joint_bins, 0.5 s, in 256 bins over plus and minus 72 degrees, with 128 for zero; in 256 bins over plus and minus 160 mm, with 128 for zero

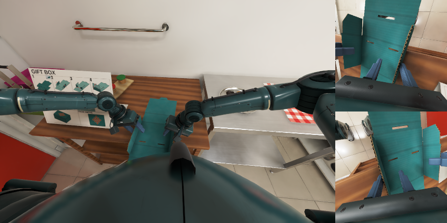R joints 86 23 -116 107 77 -42 -87, 375 19 861, 2 39 -92, 7 92 39, 42. L joints 84 58 -113 112 93 -48 -135, 384 182 864, -2 -38 -93, 7 92 -38, 50. Torso joints 436. Base. Head 5 50. Camera 106 7 1359, 64 6 -77, 9 -100 0

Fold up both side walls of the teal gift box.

128 128 128 128 128 128 128 96 126 128 129 126 132 130 123 98 128 128 128 128 128 128
